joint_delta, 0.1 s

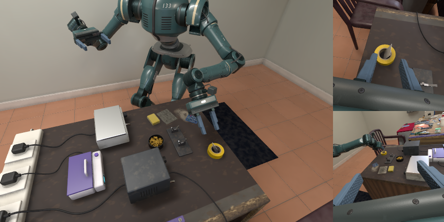R joints 21 40 -4 118 -77 63 -38, 451 -145 265, 34 92 -17, 94 -35 0, 110. L joints 43 51 -43 92 -164 86 68, 575 457 90, 48 57 -67, 69 -71 -12, 44. Torso joints 246. Camera 1046 478 574, -68 -30 -67, -42 91 2

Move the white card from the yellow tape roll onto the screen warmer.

L494499502483496480506500
